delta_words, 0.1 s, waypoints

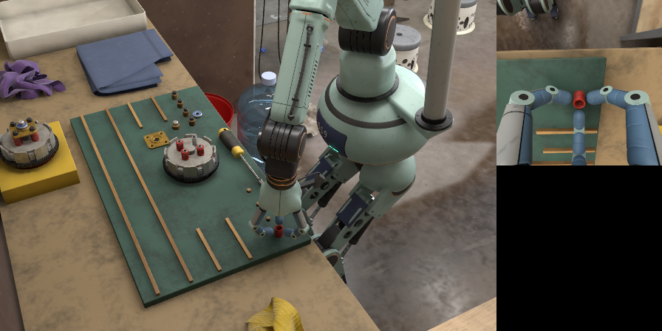R 67 906 794, 0 100 0, -9 0 -100, 27, tips 0 -21 132, 18 10 132, -19 11 132. Base. Camera 940, 0 67 74, 100 0 0

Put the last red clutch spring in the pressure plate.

R right 0 ccw 1 close 10t500505500i496498500m504498500 B500500500
